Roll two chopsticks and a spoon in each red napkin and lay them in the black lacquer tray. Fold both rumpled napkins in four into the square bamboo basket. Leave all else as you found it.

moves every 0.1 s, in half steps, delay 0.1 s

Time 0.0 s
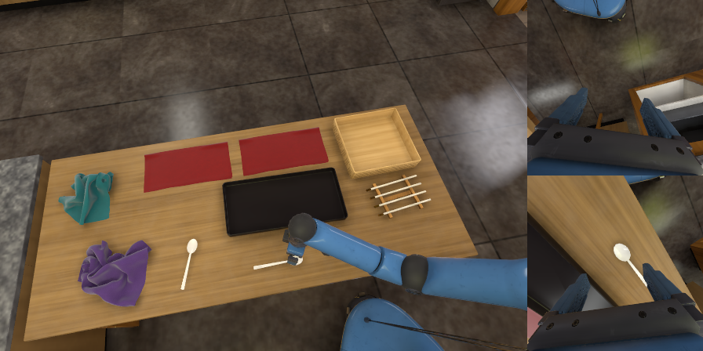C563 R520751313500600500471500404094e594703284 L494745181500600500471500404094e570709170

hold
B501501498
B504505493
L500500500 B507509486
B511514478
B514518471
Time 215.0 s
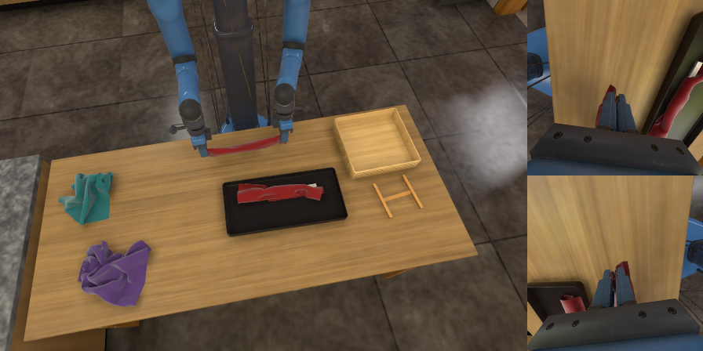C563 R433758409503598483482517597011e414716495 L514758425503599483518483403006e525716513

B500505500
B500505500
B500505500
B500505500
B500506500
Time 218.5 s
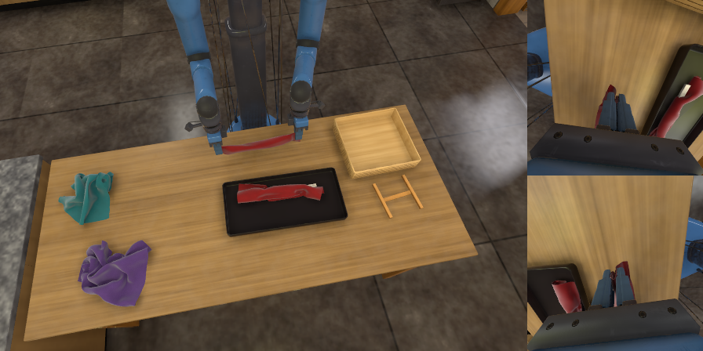C563 R447758411503598483481517597011e427716498 L528758428503599483518483403006e538716515

B500503500
B501503500
B501504500
B500505500
B499505500
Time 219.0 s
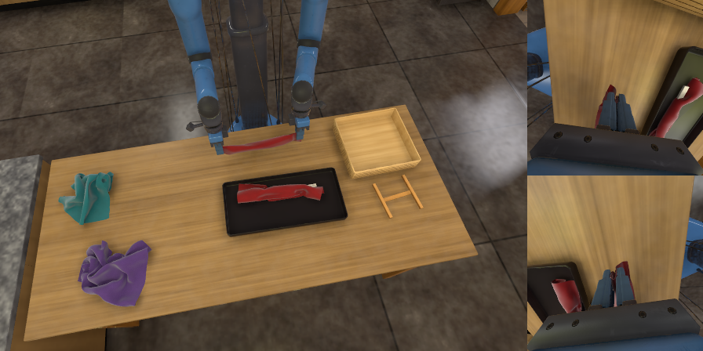C563 R449758412503598483481517597011e429716498 L530758428503599483518483403006e540716515

B500505500
B500505500
B500505500
B500504500
B500504500
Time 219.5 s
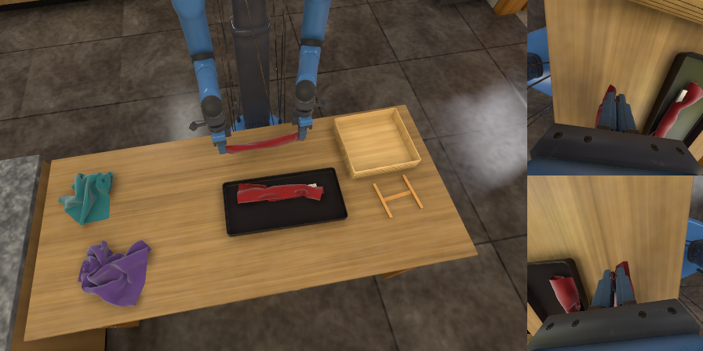C563 R451758412503598483481517597011e431716499 L532758429503599483518483403006e542716516

B500504500
B500504500
hold
B500501500
hold
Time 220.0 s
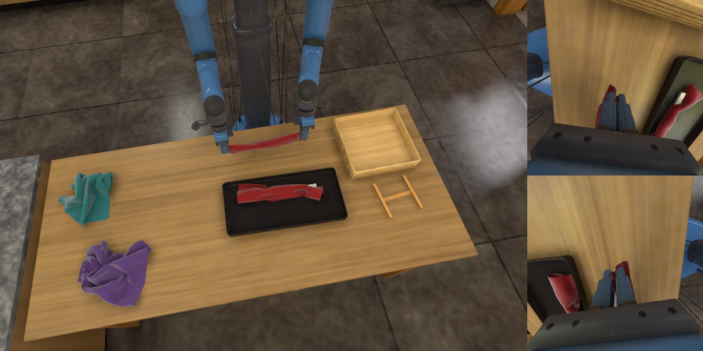C563 R453758413503598483481517597011e433716499 L534758429503599483518483403006e544716516

hold
hold
hold
hold
R502496494498500500500 L502496492498500500500
R506494484496500500500 L506494484496500500500
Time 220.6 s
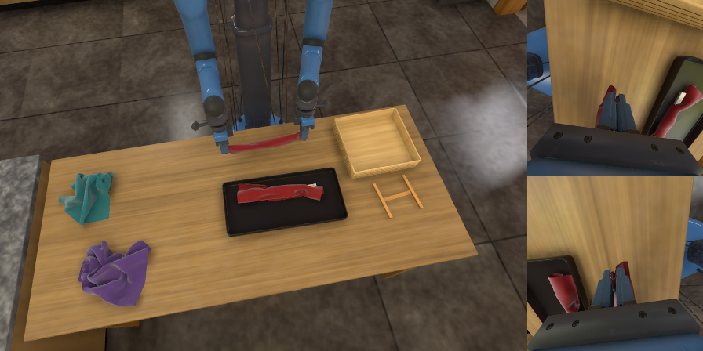C563 R453758412503598483481517597011e433716499 L534758429503599483518483403006e544716516

R510490470492500498500 L510490470492500498500
R512488460488502496500 L514488458488500496500
R514484456486502496500 L516484452486502496500
R516482454486500498500 L516484452486502498500
R516482452486500498500 L517484450486500498500
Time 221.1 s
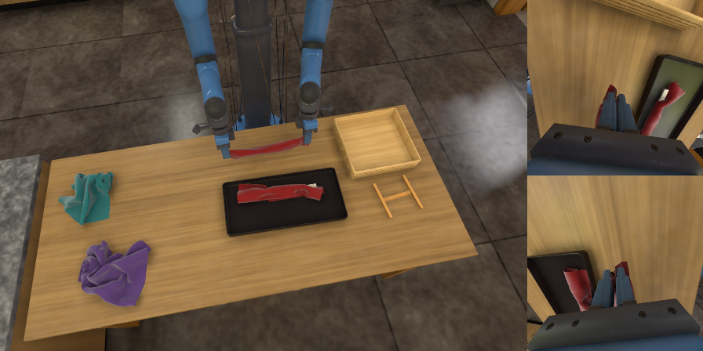C563 R456756404505597474483526595011e434716495 L537756420505597475517475405006e543716512

R517484450486502498500 L517482450486500498500
R516486452488502498500 L517484450486500496500
R516490452490500498500 L517490448488500498500
R514494452492500498500 L515494448492500498500
R512498452494500498500 L515496450494500498500
